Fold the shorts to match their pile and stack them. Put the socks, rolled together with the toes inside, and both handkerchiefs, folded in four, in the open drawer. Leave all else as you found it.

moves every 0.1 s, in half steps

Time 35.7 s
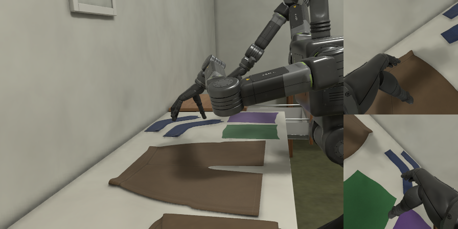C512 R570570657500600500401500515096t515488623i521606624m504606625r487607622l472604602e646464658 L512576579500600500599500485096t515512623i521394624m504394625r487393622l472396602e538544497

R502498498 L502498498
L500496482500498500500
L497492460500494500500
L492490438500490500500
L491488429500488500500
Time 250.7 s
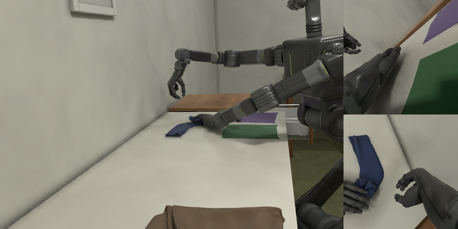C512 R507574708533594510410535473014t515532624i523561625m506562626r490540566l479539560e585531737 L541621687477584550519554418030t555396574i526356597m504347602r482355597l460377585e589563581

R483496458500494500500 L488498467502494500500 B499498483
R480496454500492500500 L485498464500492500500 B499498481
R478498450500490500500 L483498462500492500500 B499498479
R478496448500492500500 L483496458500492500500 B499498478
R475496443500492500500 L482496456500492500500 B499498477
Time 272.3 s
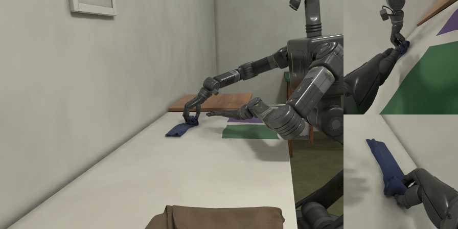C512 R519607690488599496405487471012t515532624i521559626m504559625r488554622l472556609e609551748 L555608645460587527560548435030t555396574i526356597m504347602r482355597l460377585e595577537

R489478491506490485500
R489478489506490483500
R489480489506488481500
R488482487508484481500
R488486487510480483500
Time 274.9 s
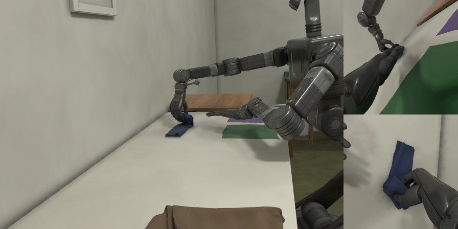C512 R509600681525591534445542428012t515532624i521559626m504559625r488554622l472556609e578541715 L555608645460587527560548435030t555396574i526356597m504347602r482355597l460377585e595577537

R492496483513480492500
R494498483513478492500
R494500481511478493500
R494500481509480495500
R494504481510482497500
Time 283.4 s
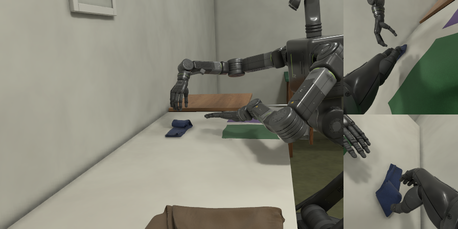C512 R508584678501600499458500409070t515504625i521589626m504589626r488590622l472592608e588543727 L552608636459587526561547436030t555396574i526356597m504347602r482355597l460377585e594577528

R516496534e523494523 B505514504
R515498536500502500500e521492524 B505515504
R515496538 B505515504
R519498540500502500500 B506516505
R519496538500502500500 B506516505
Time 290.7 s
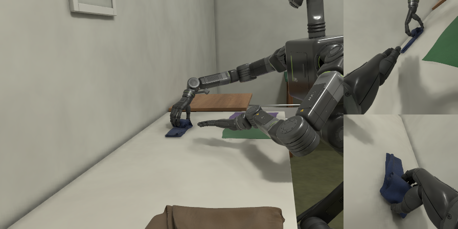C512 R506606679490599489437485423066t515506624i521586625m504588625r488591622l473584610e599550715 L542608600458587524565548440030t555396574i526356597m504347602r482355597l460377585e590577495

Rt500513500i500488500m500488500r500489500l500490499
Rt500511500i500488500m500488500r500489500l500489500
Rt500510500i500488500m500488500r500488500l500488500
Rt500509500i500488500m500488500r500488499l500495500
Rt500510500i500494500m500492500r500487499l500495500
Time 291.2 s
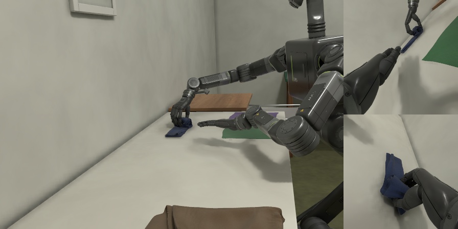C512 R506606679490599489437485423031t515522625i521567626m504569626r488573622l473568609e599550715 L542608600458587524565548440030t555396574i526356597m504347602r482355597l460377585e590577495

Rt500509500i500495500m500494500r500494500
Rt500505500m500496500r500495500
Rt500502499m500498499r500495500l500497500
Rt501508498i500494499m500496499r500491500l500493500
Rt501514496i500491497m500495498r500492500
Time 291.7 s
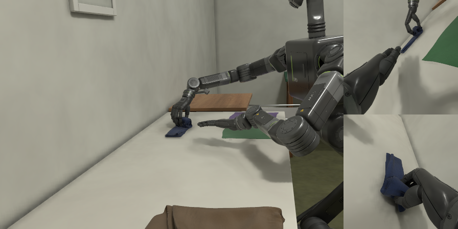C512 R506606679490599489437485423019t515529624i521563626m504563625r487562622l472563609e599550715 L542608600458587524565548440030t555396574i526356597m504347602r482355597l460377585e590577495

hold
Ri500494498m500497499
Rt501508498i499496499
R502498500t501506498
Rt500505499m500499500
Rt500503499i500497499r500498500l500499500
R502498498t500502500
Rt500502500i500498500
Rt500502500
Rt500502500
Rr500498499l500499500
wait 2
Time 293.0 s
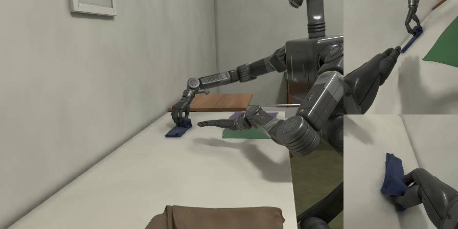C512 R506606679490599489437485423016t515529625i521561626m504561625r487556622l472556609e599550715 L542608600458587524565548440030t555396574i526356597m504347602r482355597l460377585e590577495

hold
hold
Rm500499500
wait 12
R501494494504498498500
R499488490507496495500
R498484486511494493500
R496482486513494490500
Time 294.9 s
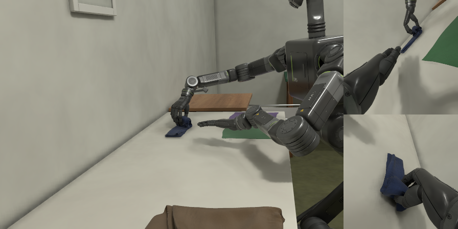C512 R506605677495600495439493421016t515529625i521561626m504560625r487555622l472556609e597549714 L542608600458587524565548440030t555396574i526356597m504346602r482355597l460377585e590577495

R496482484515494488500
R496482484515494488500
R496484482515492490500
R496486480517492490500e466484482
R495488478519490488500
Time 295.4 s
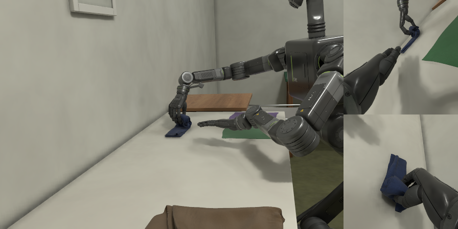C512 R505601674505599509445510417016t515529625i521560626m504560625r487555621l472556609e589546710 L542608600458587524565547440030t555396574i526356597m504347602r482355597l460377585e590577495

R495490476519490490500
R495492474519488490500
R495492476519488490500
R495492476519488490500
R495494474519488490500
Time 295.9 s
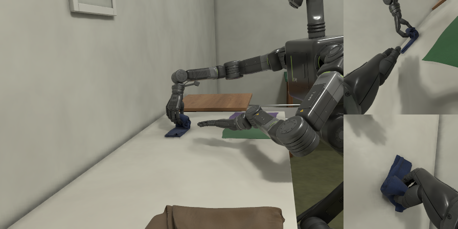C512 R504600669512596525455527415016t515529625i521560626m504560625r487555621l472556609e579544702 L542608600458587524565548440030t555396574i526356597m504347602r482355597l460377585e590577495

R495494474519488490500
R495496476519488492500
R495498478519488492500
R497500476517490492500
R497504478517490494500
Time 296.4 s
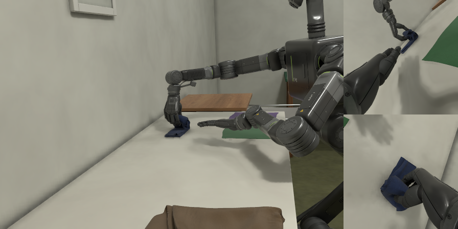C512 R502600663517589543467546418016t515529625i521560626m504560625r487555621l472556609e571542693 L542608600458587524565548440030t555396574i526356597m504347602r482355597l460377585e590577495

R498504480518490496500
R498504480515492494500
R498506482513492494500
R498506484514492496500
R498504486512494497500
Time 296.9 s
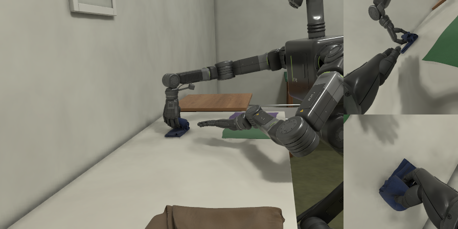C512 R501602659517581556476558422016t515529625i521560626m504560625r487555621l472556609e565542685 L542608600458587524565548440030t555396574i526356597m504347602r482355597l460377585e590577495

R501500490508496497500
hold
hold
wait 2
R502498498t500502499i500499500
R501498496t500498499i500504500m500505500r500507501l499507501
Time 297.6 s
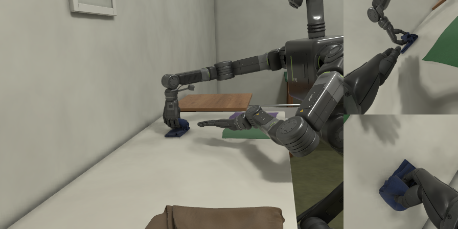C512 R501602659517580558477560424016t515530625i521560626m504560625r487555621l472556609e564542682 L542608600458587524565548440030t555396574i526356597m504347602r482355597l460377585e590577495

R501496496t500492500i500511500m500512500r500512500l499512501
R500496496t499489500i500514500m500514500r501515500l500518500
R500494496t499490500i500511500l501512500
Rt500495500m500505500r500510500l501509499
R501496496l501505499
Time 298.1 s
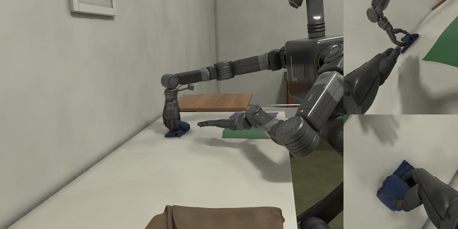C512 R500602658517580558477560423042t515518624i521575626m504575625r488573622l472575610e564542682 L542608600458587524565548440030t555396574i526356597m504346602r482355597l460377585e590577495

R501496496
Rl500502500
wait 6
R502496498
R499486494494502503500t500495500i500506500m500506500r500506500l500505500
R499476488488502503500t500489500i500511500m500511500r500511500l500511500
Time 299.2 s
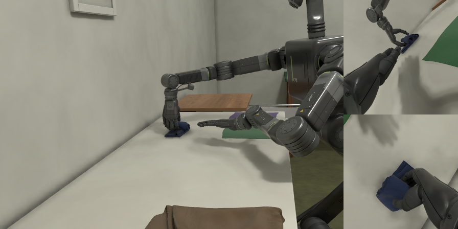C512 R500601657517581557477559423044t515517625i521576626m504576625r487577622l472579609e564541682 L542608600458587524565548440030t555396574i526356597m504347602r482355597l460377585e590577495

R499470488483500506500t500484500i500515500m500516500r500515500l501512499
R499470488481500506500r500512500
R501470496479500507500l500505498
R502472500477502507500
R502472504477502507500
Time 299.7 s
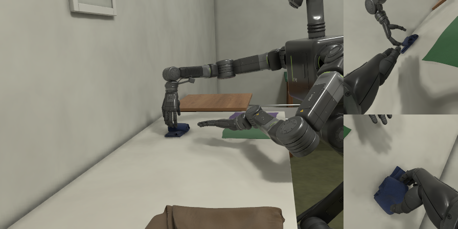C512 R499594655513590541473543414075t515502625i521591626m504592625r487592622l473590609e567541688 L542608600458587524564548440030t555396574i526356597m504347602r482355597l460377585e590577495

R504472503475502509500i500501500e520496532
R504476503475502509500
R505480505477502507500
R505484505479502507500
R504486503481502506500
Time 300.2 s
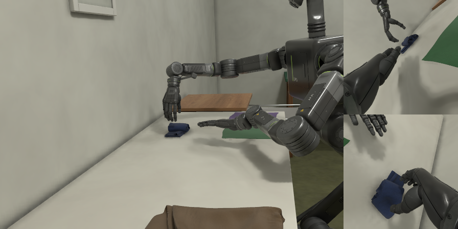C512 R500589655506598520469521407076t515501625i521592626m504592625r487593622l473591609e573541695 L542608600458587524565547440030t555396574i526356597m504347602r482355597l460377585e590577495

R506490503483502506500
R506494503484500504500
R504494501490500503500
hold
hold
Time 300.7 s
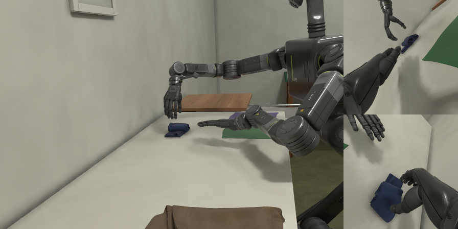C512 R500588656503600509468510406076t515501625i521592626m504592625r487593622l473591609e576543699 L542608600458587524565548440030t555396574i526356597m504347602r482355597l460377585e590577495

R502498498
hold
R502506500496500500500
R502514502492500503500
R502520502488500503500
R502522502486500504500
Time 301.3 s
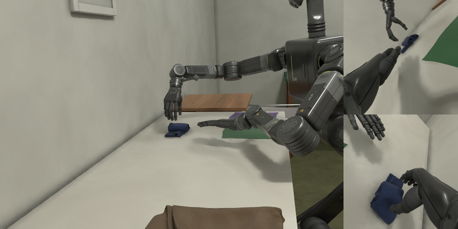C512 R500591656502600504468505405076t515501625i521592626m504592625r487593622l473591609e578545700 L542608600458587524565548440030t555396574i526356597m504346602r482355597l460377585e590577495

R502526502487500506500
R502528502487500506500
R504530500488500503500
R504530500490500503500
R502530500492500503500
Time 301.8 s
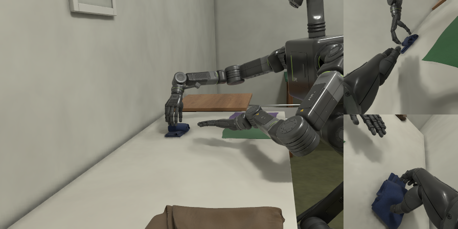C512 R500599656498600493468493405076t515501625i521592626m504592625r487593622l473591609e581551701 L542608600458587524565548440030t555396574i526356597m504347602r482355597l460377585e590577495

R502528502494500503500
R502526500494500503500
R502520500
R504512500
hold
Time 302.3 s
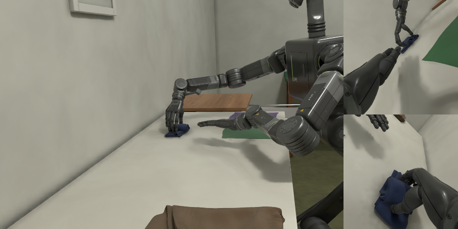C512 R500605657497599489468488406075t515502625i521592626m504592625r487593622l473591609e582555700 L542608600458587524565548440030t555396574i526356597m504347602r482355597l460377585e590577495

hold
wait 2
R502498498t500504500i500497500m500495500r500496500l500495501
Rt500509500i500491500m500489500r500490500l500490501
Rt500511500i500490500m500488500r500488500l499490500
Rt500511500i500490500m500488500r500488500l499494499
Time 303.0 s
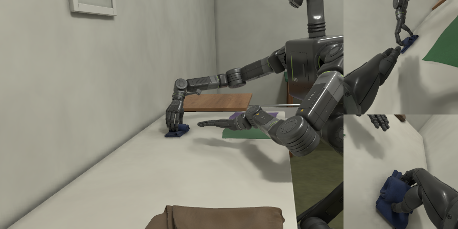C512 R501605657497599489468489406060t515508625i521584626m504583625r487584622l473581610e582555700 L542608600458587524565548440030t555396574i526356597m504347602r482355597l460377585e590577495

Rt500510500i500489500m500488500r500488500l499493499
Rt500510500i500488500m500488500r500488500l500489500
Rt500510500i500487500m500488500r500487500l500489500
Rt500510500m500495500r500494500l500495500
Rt500511500i500493500m500495500r500494500l500496500
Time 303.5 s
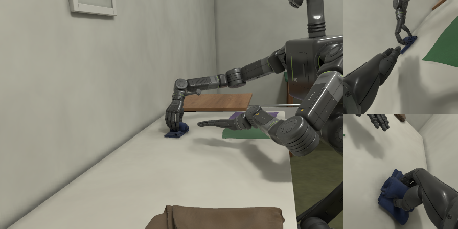C512 R501605657497599489469489406030t515522625i521568626m504566626r487567622l472568609e582555700 L542608600458587524564548440030t555396574i526356597m504347602r482355597l460377585e590577495

Rt500504499i500496499m500498499r500493500l500494500
Rt501509497i500492498m500494499r500492500l500492500
Rt501514495i500489497m500492498r500492500l500492500
Rt501514497i500491498
Rt501510498
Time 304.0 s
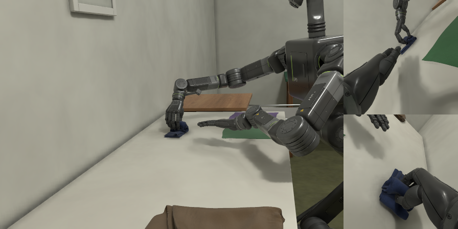C512 R501605657497599489469488406012t516532623i521559624m504560624r487557622l472559610e582555700 L542608600458587524565548440030t555396574i526356597m504347602r482355597l460377585e590577495

hold
Rt500507499r500498499l501498500
Rt500504499i500496499m500498500
Rt500502500i500497500r500498499
Rt500501500r500498500l500499500
Rt500501500i500498500r501497500
Rl500499500
Rt500502500l500499500
Rt499501500
hold
Rl500499500
Rm500499501
hold
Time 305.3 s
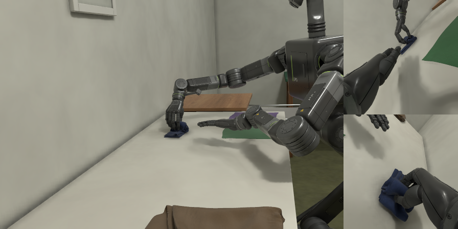C512 R501605657497599489469488406015t516529625i521559625m504559625r488554622l472554610e582555700 L542608600458587524565548440030t555396574i526356597m504347602r482355597l460377585e590577495

Rr500498500
Rm500498500
Rl500499500
Ri500497500
hold
Rt499503499r500498499
Rm501498499
Rl500499500
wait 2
R502492498504500500500
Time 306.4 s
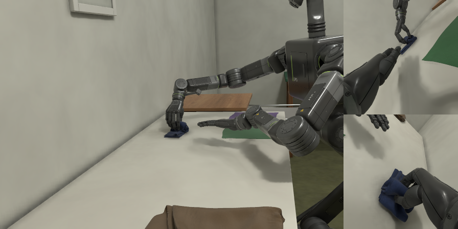C512 R501605657497599489469488406014t516528624i521558626m504557626r487552622l472552610e582555700 L542608600458587524565548440030t555396574i526356597m504347602r482355597l460377585e590577495

R502486498510500497500e490482501
R500482496515500494500
R500482496517500494500
R501482496520498496500
R502482498520498496500
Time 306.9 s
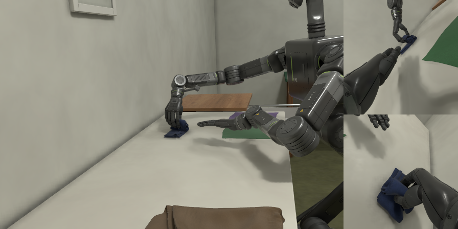C512 R500602657501600502469502405014t515528624i521558626m504557626r488552622l472552610e579550699 L542608600458587524565548440030t555396574i526356597m504347602r482355597l460377585e590577495

R502484498521500493500
R500488498521500493500
R500488496523498493500
R501490496523498493500
R501490496523500493500
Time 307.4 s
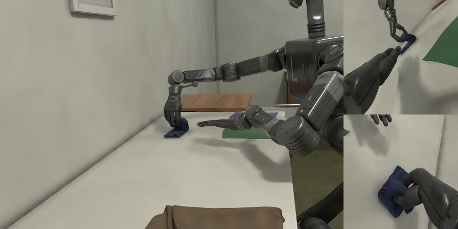C512 R500599657507597522470523407014t515528624i521558626m504557625r488552622l472552610e574545695 L542608600458587524565548440030t555396574i526356597m504347602r482355597l460377585e590577495

R502492498525498491500
R502494498525498491500
R503496496523498493500
R502498498523500493500
R502500498523500493500
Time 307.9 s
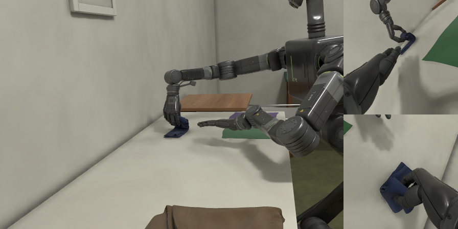C512 R501599658513590542474544414014t515528624i521558626m504557625r488551622l472552610e568542689 L542608600458587524565548440030t555396574i526356597m504347602r482355597l460377585e590577495

R501502496521498493500
R502504498519498494500
R502504498520498496500
R502504498518500496500
R502504498516500496500
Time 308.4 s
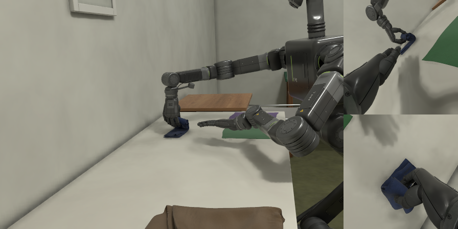C512 R501600658517580558477560423014t515528624i521558626m504557625r488551622l472552610e564541682 L542608600458587524565548440030t555396574i526356597m504347602r482355597l460377585e590577495

R502506498514500496500
R502502498510500497500
hold
hold
hold
hold
